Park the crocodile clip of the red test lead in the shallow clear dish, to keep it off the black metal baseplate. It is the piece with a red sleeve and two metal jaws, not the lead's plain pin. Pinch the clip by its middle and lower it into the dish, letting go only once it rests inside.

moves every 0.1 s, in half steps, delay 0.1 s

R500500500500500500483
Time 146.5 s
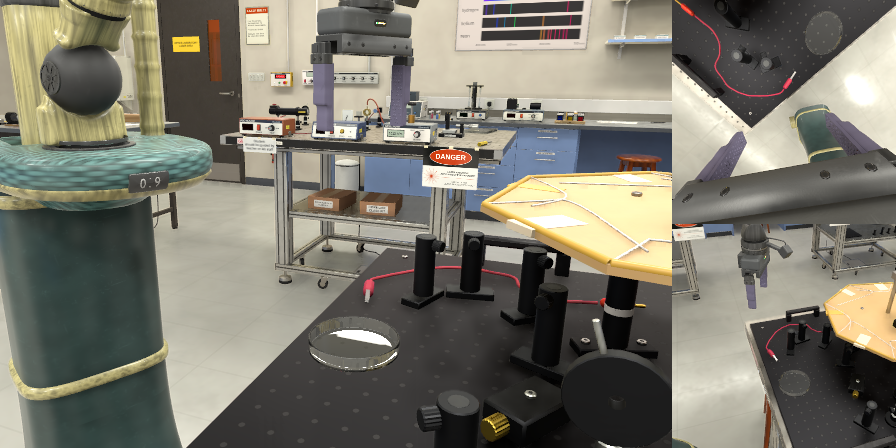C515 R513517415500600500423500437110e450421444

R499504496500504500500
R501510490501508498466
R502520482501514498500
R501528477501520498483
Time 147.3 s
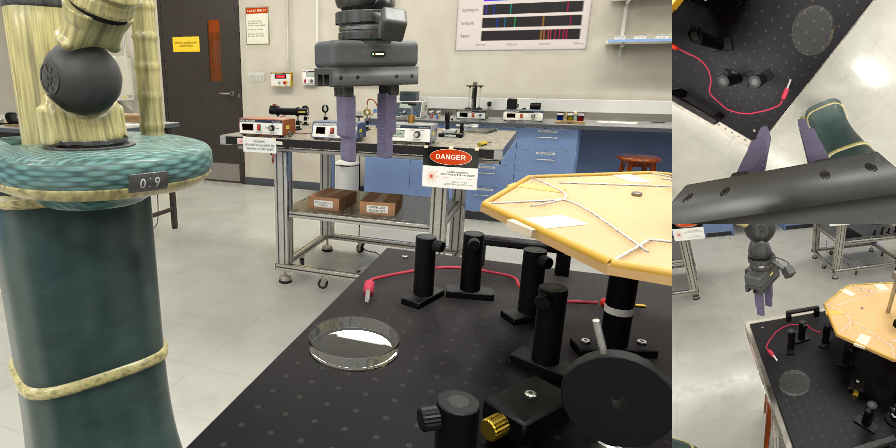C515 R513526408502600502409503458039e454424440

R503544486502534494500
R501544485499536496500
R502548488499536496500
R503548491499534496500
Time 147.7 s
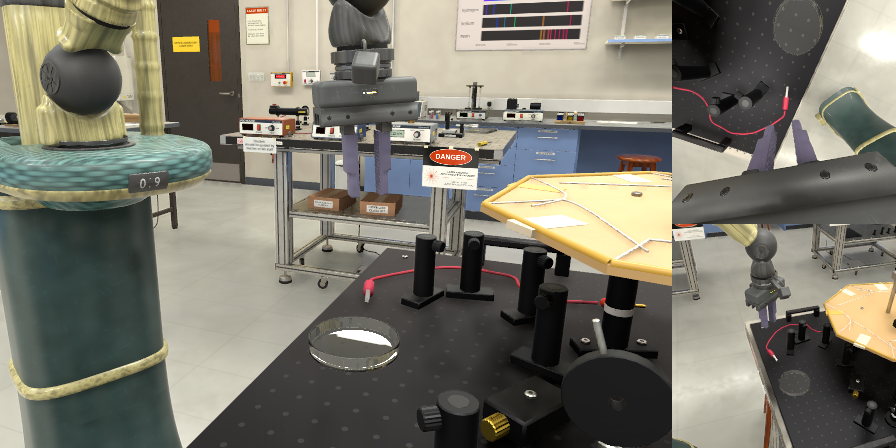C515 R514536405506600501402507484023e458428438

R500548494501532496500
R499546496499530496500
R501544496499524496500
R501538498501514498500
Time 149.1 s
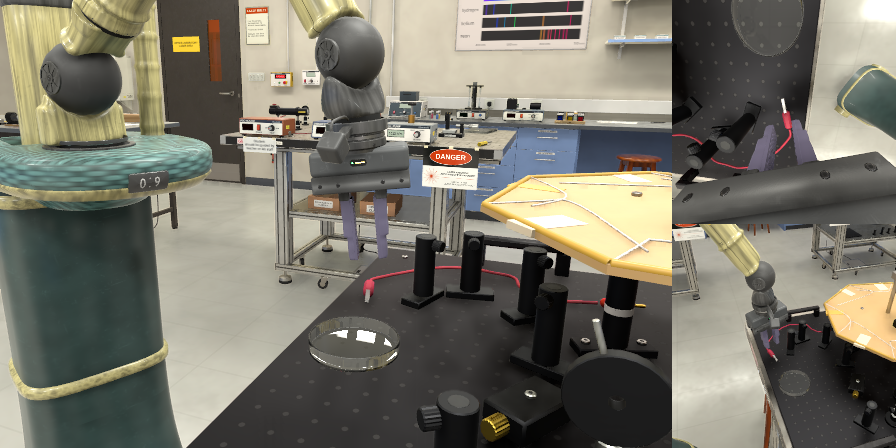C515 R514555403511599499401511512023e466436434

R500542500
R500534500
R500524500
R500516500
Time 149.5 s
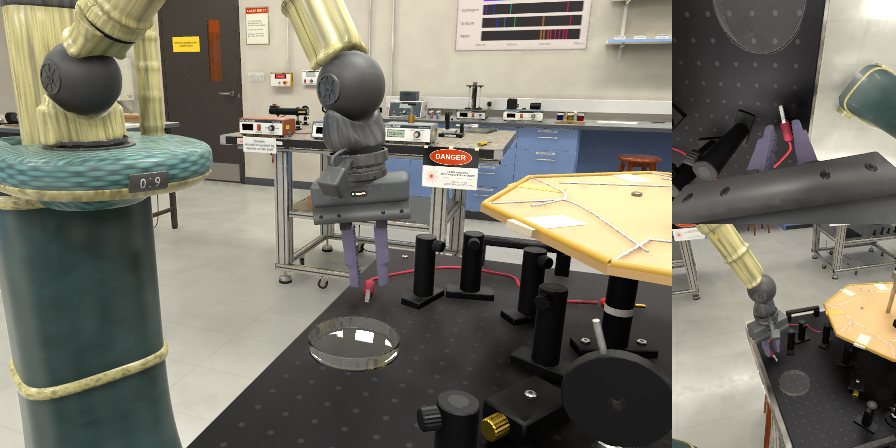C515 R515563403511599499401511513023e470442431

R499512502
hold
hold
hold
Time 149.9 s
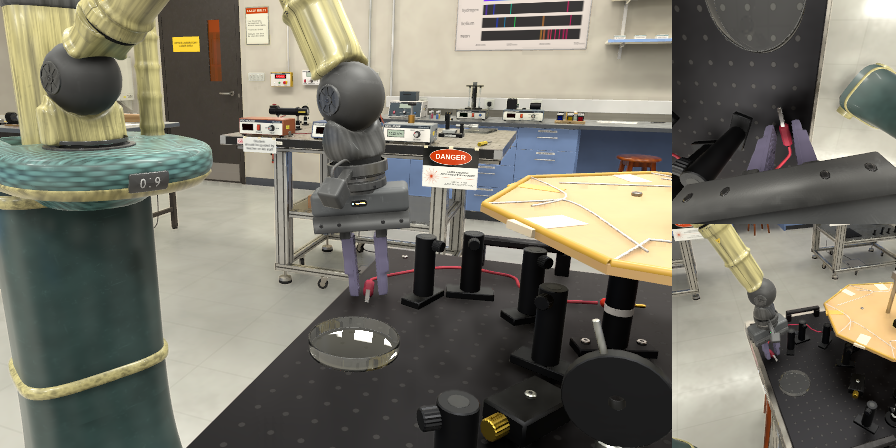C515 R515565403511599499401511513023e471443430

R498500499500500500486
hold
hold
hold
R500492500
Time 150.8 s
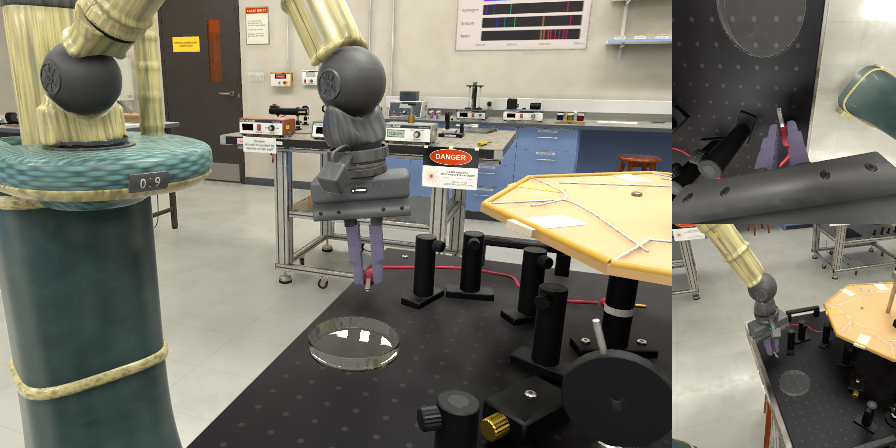C515 R514559401510600498401510513012e469440432

R488450441501504504500
R482458422502504507500
R476468409501504509500
R478480408501504509500
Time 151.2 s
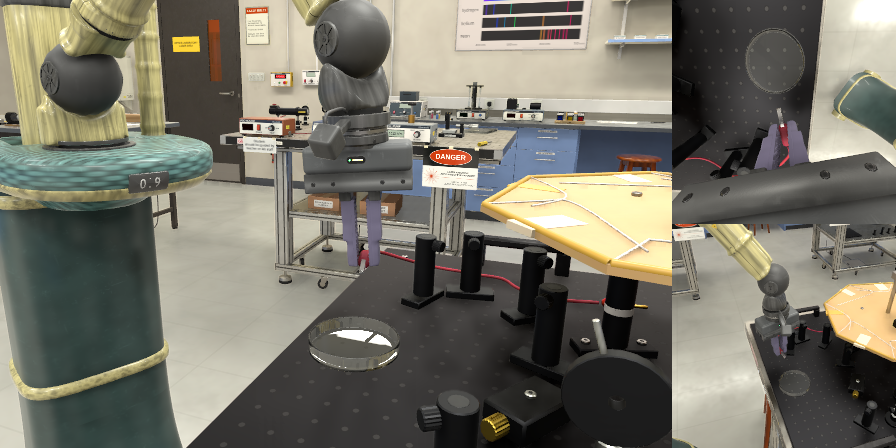C515 R511550387506600499401506516012e465439429

R485494413502504507500
R490510425500502506500
R490526448499502504500
R495536471499502502500
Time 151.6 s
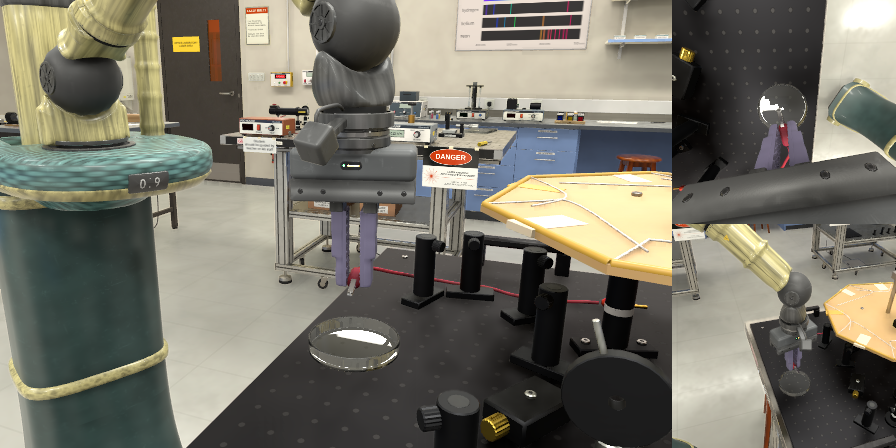C515 R508551369500600500402500518012e466448418

R500540487
R501536498
R501522503
R501512504
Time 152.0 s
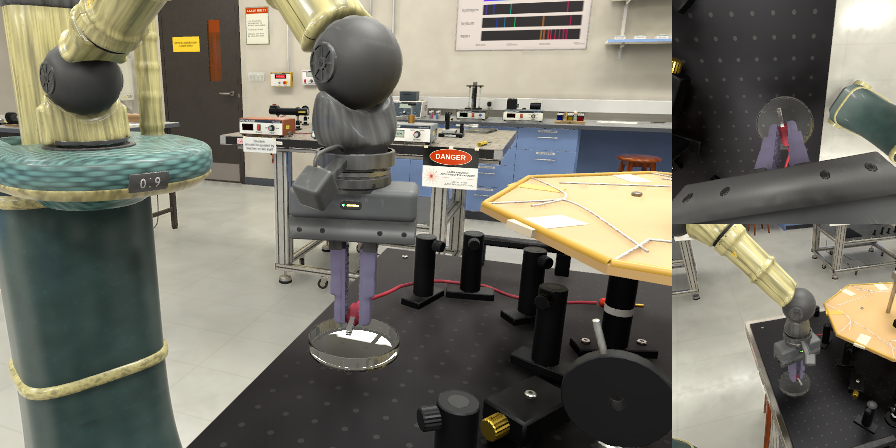C515 R508559368500600500402500519012e468453416

hold
hold
hold
hold
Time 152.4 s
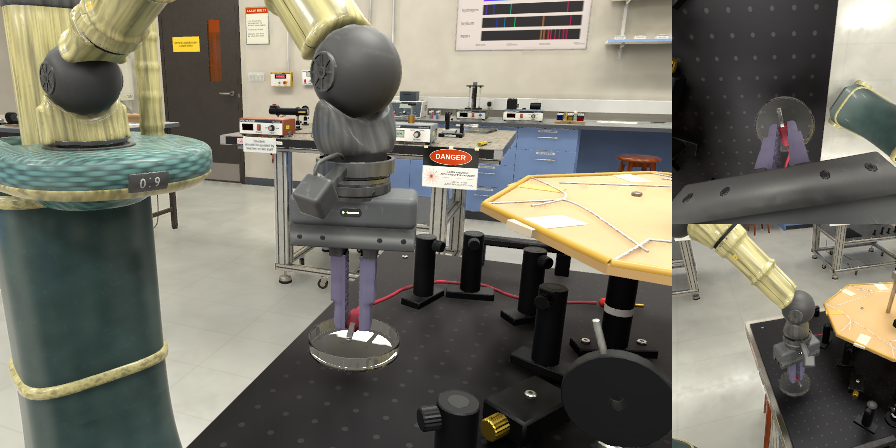C515 R508559368500600500402500519012e468453416

hold
R499498502
R501498504
hold
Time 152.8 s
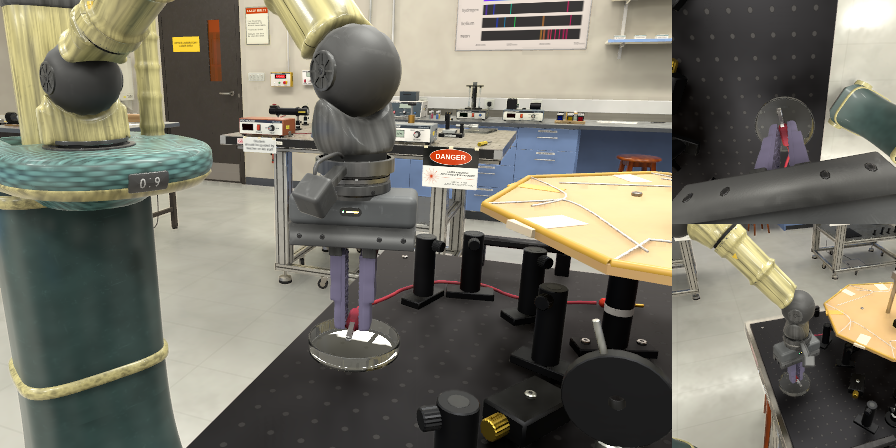C515 R508559368500600500402500519012e468453415

hold
hold
hold
hold
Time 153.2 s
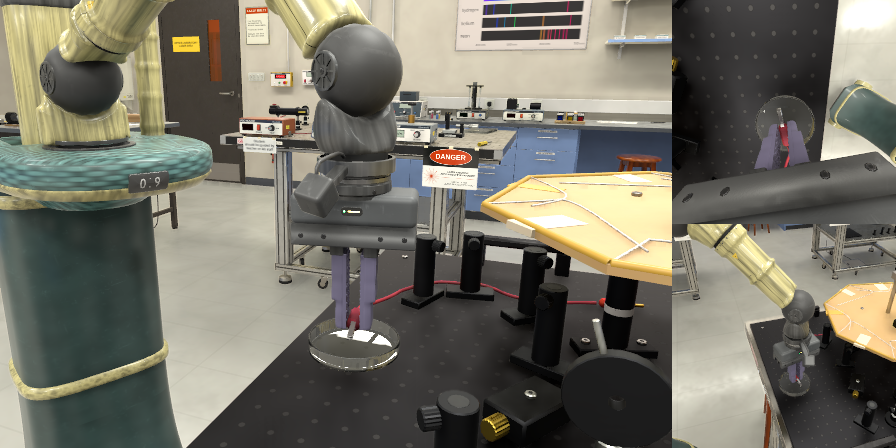C515 R508559368500600500402500519012e468453416

R499504502
R499508502
R499510502
R499510502
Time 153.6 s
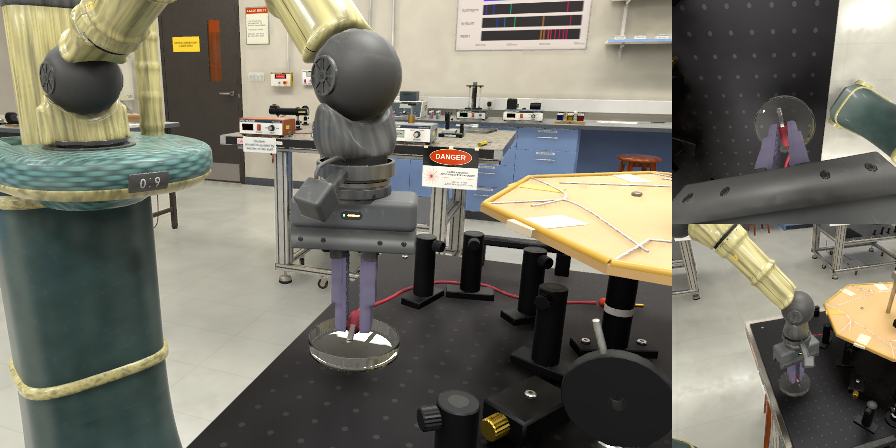C515 R508561368500600500402500519011e468453415

R499510502
R499508502
R500508500
R500508500
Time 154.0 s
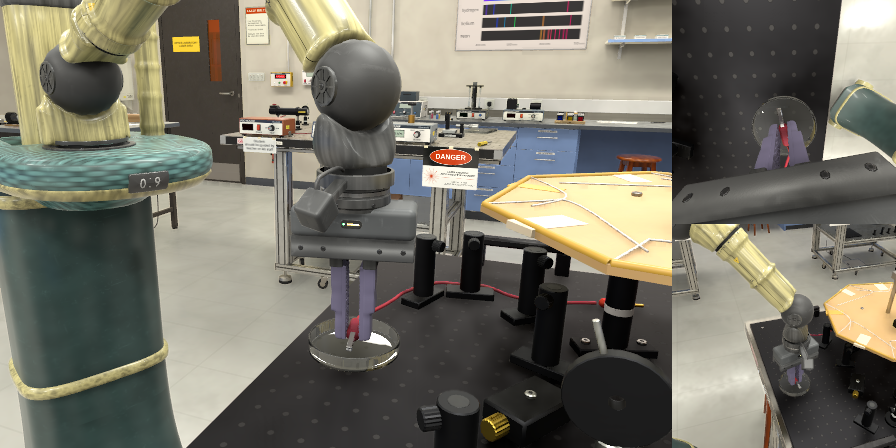C515 R508562369500600500402500519011e469454415

R500510500
R500510500
hold
R500506500
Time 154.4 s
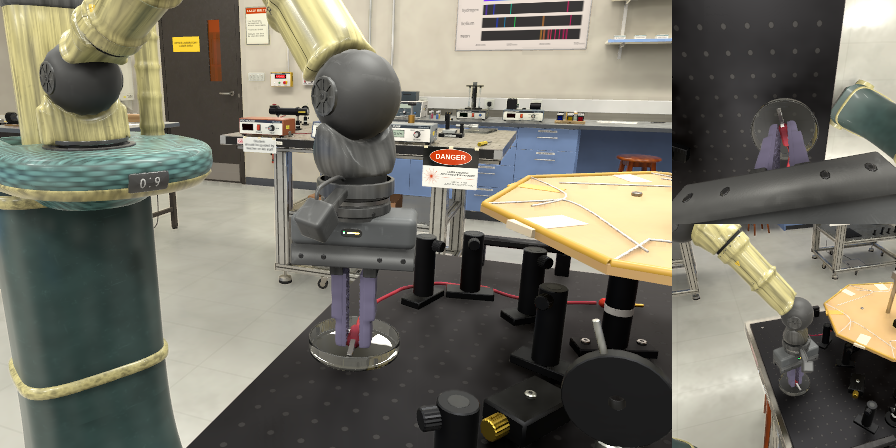C515 R508564369500600500402500519011e469455415

R498508499
R500500500
hold
hold
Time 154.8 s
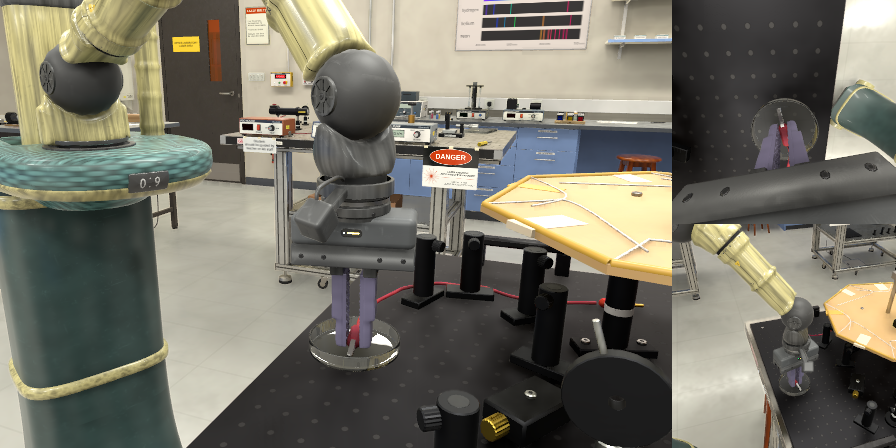C515 R509564368500600500402500519011e469455415

hold
hold
hold
R498500499500500500512
hold
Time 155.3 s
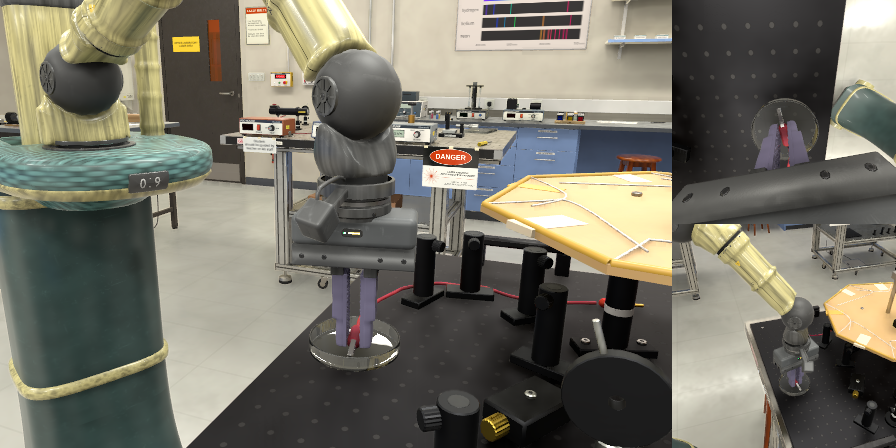C515 R508564369500600500402500519013e469455415

hold
hold
R499498502
R499492502
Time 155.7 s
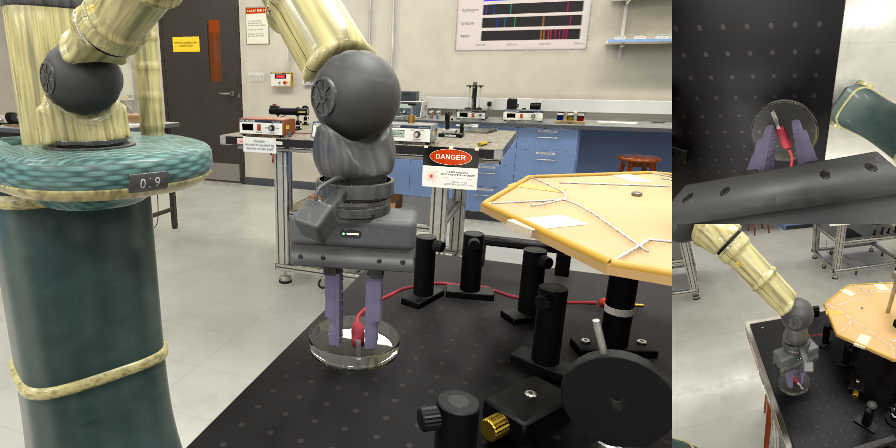C515 R508564369500600500402500519023e469455415

R500484500
R499474502
R497464503500500500508
R494452506
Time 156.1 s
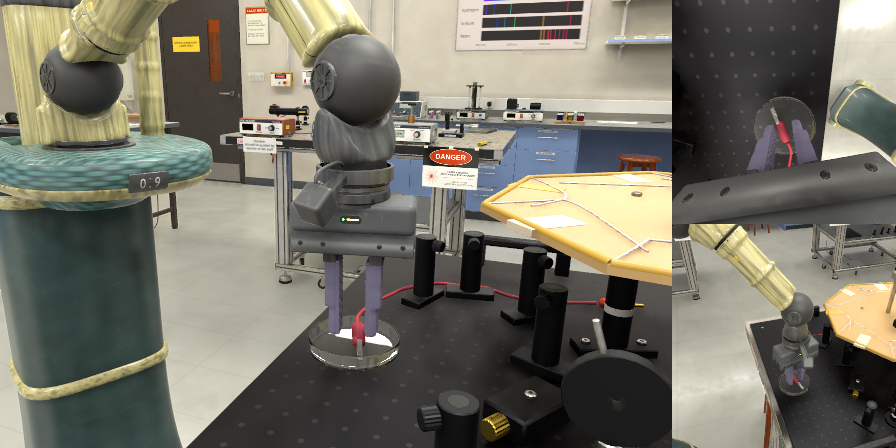C515 R508559369500600500402500519031e468452416

R488442511499500502521
R482436517
R477434524500500500513
R476442526
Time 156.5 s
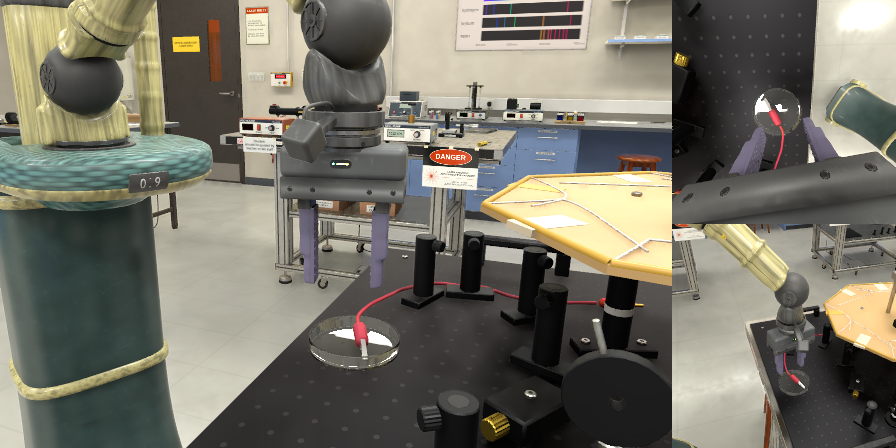C515 R505548372500600499402500519063e465445420

R478454522500500500505
R482468517
R488480511
R494490506
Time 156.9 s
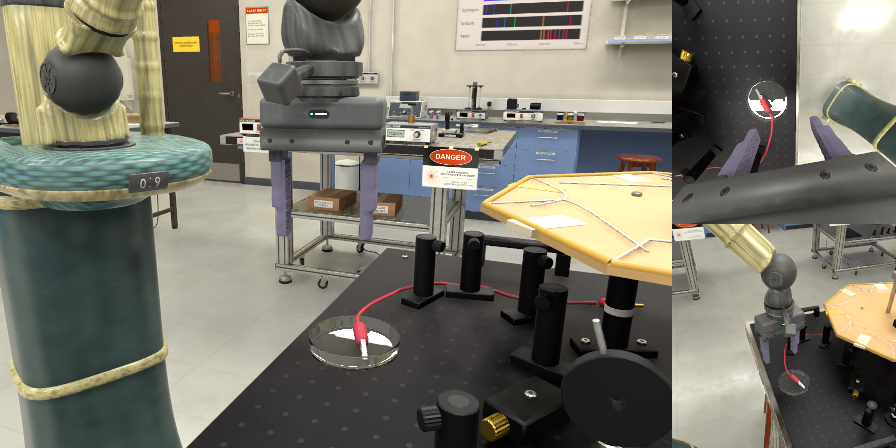C515 R501539376500600499402500519070e459436425

hold
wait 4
R498500499
hold
hold
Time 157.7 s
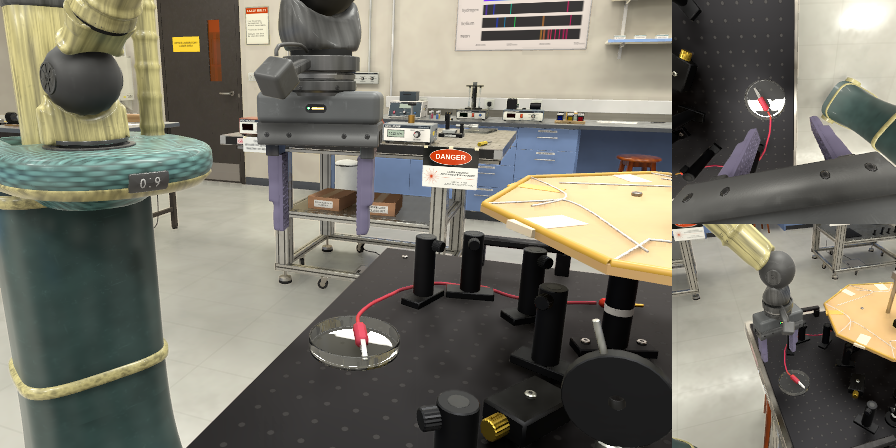C515 R500538377500600499402500519070e459435426

hold
hold
hold
hold
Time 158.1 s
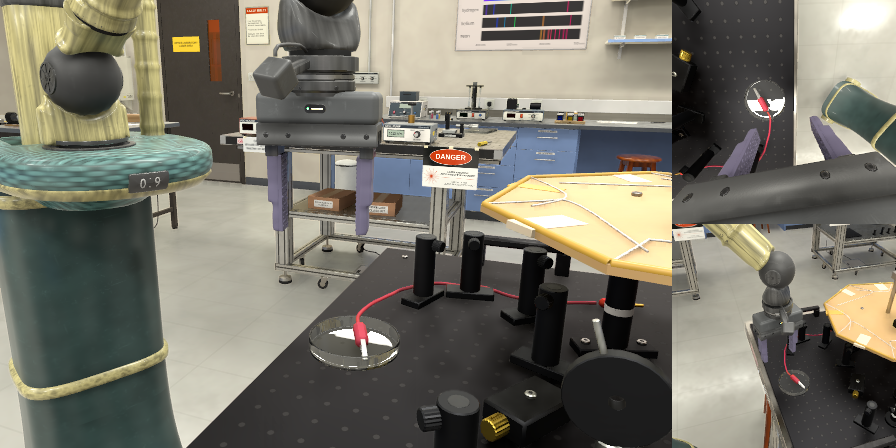C515 R500538377500600499402500519070e459435426

hold
hold
hold
hold
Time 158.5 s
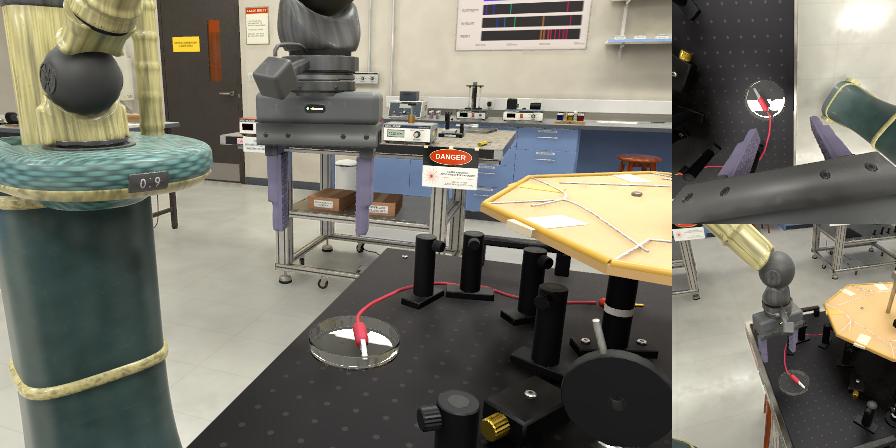C515 R500538377500600499402500519070e459435426

done
